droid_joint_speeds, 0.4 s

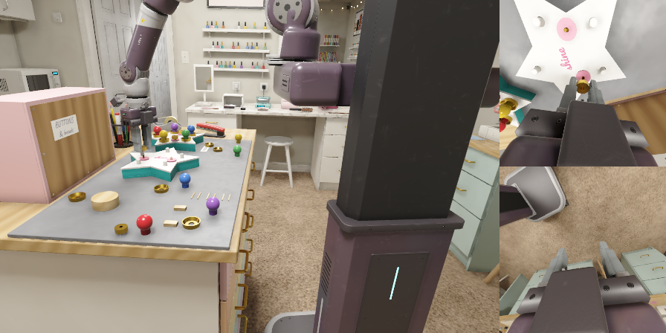R joints 13 22 34 113 0 11 -90, 349 -257 178, 0 0 -100, 98 -22 0, 63. L joints 65 53 32 66 0 29 165, 255 597 86, 0 0 -100, -77 64 0, 24. Torso joints 869. Base. Camera -646 351 348, 93 -10 -35, -10 -100 2

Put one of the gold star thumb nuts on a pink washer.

[0.00, 0.00, 0.00, 0.00, 0.00, 0.00, 0.00, 0.33, 0.00, 0.08, 0.01, -0.05, 0.00, -0.05, -0.01, 0.83, 0.000, 0.000, 0.000, 0.000]
